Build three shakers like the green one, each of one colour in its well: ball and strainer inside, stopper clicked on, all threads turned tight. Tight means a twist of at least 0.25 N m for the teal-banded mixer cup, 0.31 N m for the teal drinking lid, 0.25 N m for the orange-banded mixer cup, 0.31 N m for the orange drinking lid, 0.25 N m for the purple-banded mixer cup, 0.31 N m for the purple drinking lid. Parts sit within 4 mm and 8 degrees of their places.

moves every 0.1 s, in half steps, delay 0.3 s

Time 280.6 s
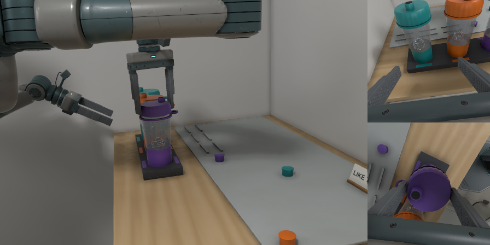C515 R479557506500600500411500455095e531492439 L434574561585550514516500401128e295564559

R497504498500604500500
R497506498500630500500
R497506498500642500500e499500504
R497506498500648500500
R497506498500650500500
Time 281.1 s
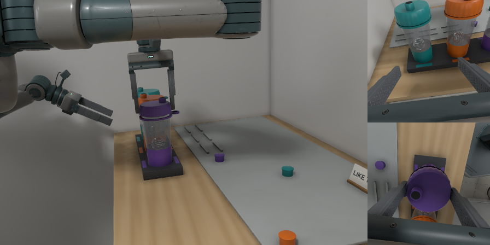C515 R479558506500600500400500496095e531493439 L434574561585550514516500401128e295564559

R496506499500650500500
R496506499500650500500
R496506499500650500500e500500503
R496506499502650501500
R497506500502650501500
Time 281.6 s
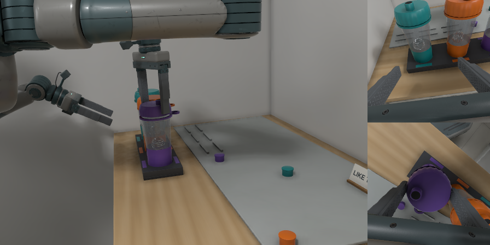C515 R479558506500600500456500590095e531493439 L434574561585550514516500401128e295564559

R497506500500650500500
R497506500500650500500
R497506500500650500500e501502498
R497506500501650498500
R498506499501650498500
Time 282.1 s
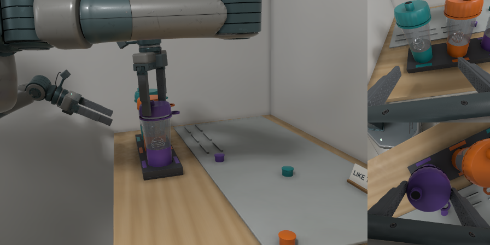C515 R479558506499600500558500581095e531493439 L434574561585550514516500401128e295564559

R498506499501650498500
R498506499501650498500e500498503
R498506499500650497500
R498506499498650499500
R498506499498650499500
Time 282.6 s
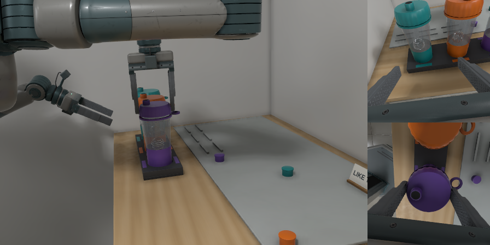C515 R479558506499600500600501498095e531493439 L434574561585550514516500401128e295564559

R498506499498650499500
R498506499498650499500
R498504499498650499500e500500510
R498504499498644499500
R498504499498628499500
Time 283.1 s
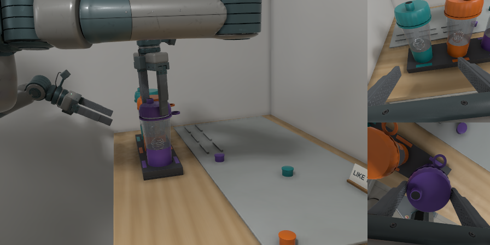C515 R479558506500600501536501407095e531494439 L434574561585550514516500401128e295564559

R498504499498604499500
R498504499498566499500
hold
hold
hold
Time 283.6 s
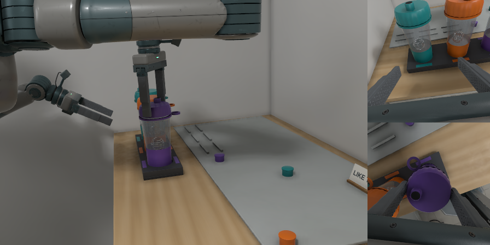C515 R479559506500600500458500409095e531493439 L434574561585550514516500401128e295564559

hold
R500500497
R500496497500500500515
hold
hold
R497496498498500499500
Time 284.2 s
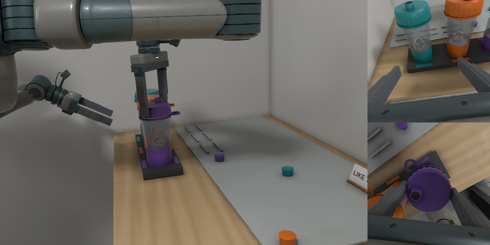C515 R479559506500600500450500413095e531494440 L434574561585550514516500401128e295564559

hold
hold
R497498500500494500500
R498494499500470500500
R498490499500438500500
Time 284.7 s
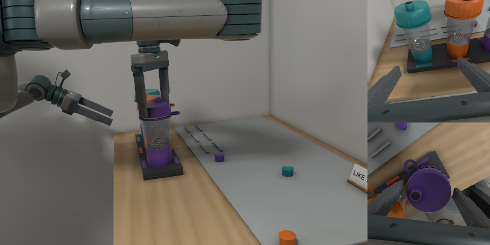C515 R479558506500600500450500413110e531493440 L434574561585550514516500401128e295564559

R498490499500402500500e500492503
R496492499500376500500
R496494499500362500500
R497496498500354500500
R497496498500352500500
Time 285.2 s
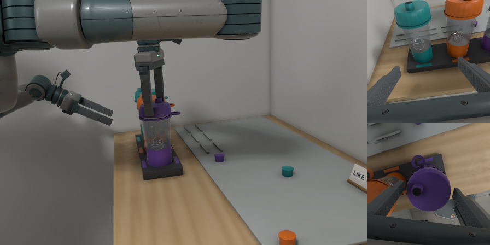C515 R479557506500600500486500401110e531493440 L434574561585550514516500401128e295564559

R497496498500352500500
R497496498502352501500e500498497
R497494500502352501500
R498494499500352500500
R497496500500352500500
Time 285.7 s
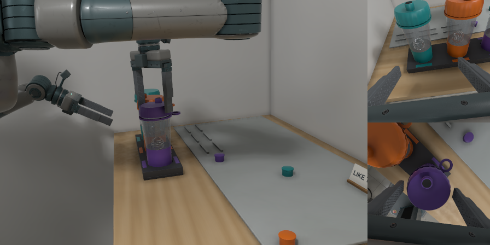C515 R479557506500600500579500439110e531493440 L434574561585550514516500401128e295564559

R496496499500352500500e502496501
R497496498500352500500
R497494498502352501500
R497496498500352500500
R497496498500352500500
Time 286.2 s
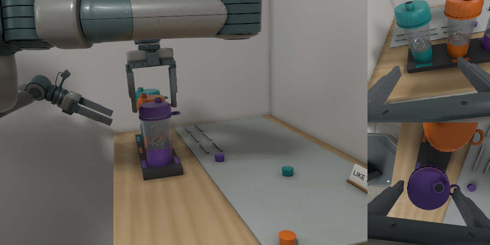C515 R479556506500600500587500549110e531492439 L434574561585550514516500401128e295564559

R497496500500352500500e502498504
R498496499500352500500
R498496499500352500500
R497494498500352500500
R497496498500354500500
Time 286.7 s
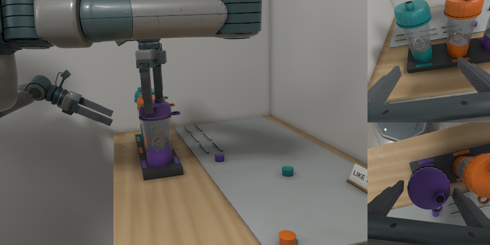C515 R479556506499600500499500600110e531492439 L434574561585550514516500401128e295564559

R497496498500368500500e501496506
R497496498500390500460
R497496500500428500460
R496496499500462500460
R497498498500486500490
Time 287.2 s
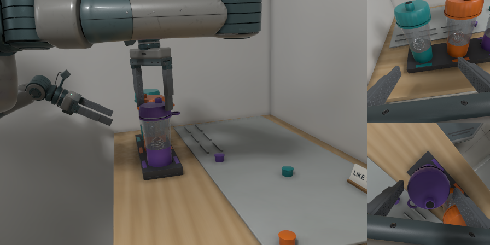C515 R479555506500600500416500554101e531492439 L434574561585550514516500401128e295565559

R497498498500502500490
R497500498500528500490
R498504499500558500500
R497508500500594500500
R497512500500620500500
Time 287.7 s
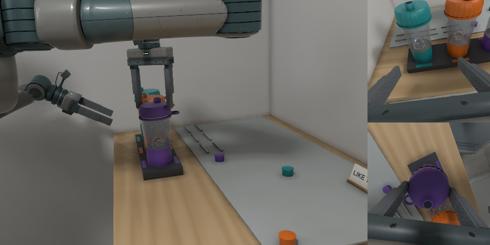C515 R478555506500600500409500541092e531492439 L434574561585550514516500401128e295565559

R498512499500634500500
R498512499500640500500e498498503
R498512499498644499500
R497512500498644499500
R497512500498644499500
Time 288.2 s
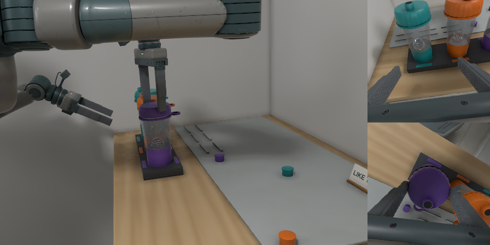C515 R478555506499600500460499591092e531493439 L434574561585550514516500401128e296565559

R498510499500644500500
R498510499500644500500
R498510499500644500500
R498510499500644500500e500502503
R498512499500644500500e500500503
